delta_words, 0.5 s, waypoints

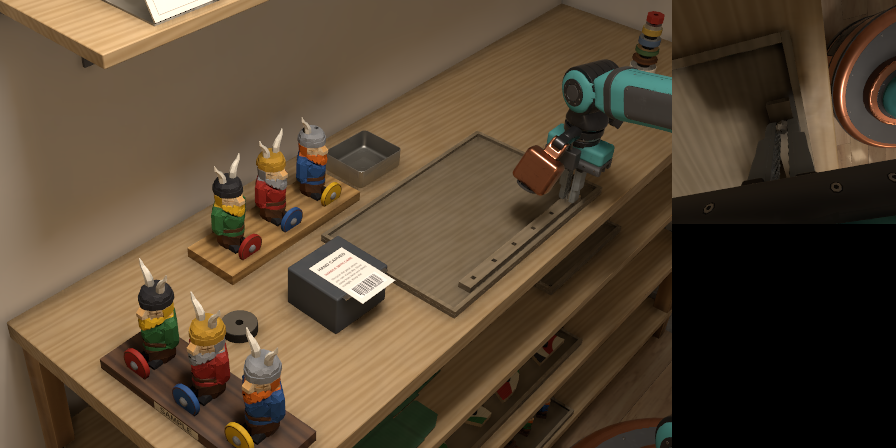R 465 1009 1420, 0 100 0, 75 0 -66, 10. Base. Camera 1043, 2 61 79, 100 -3 0

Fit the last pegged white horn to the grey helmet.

R left 14 up 37 away 1 tipaway 0 close 10 B500500500
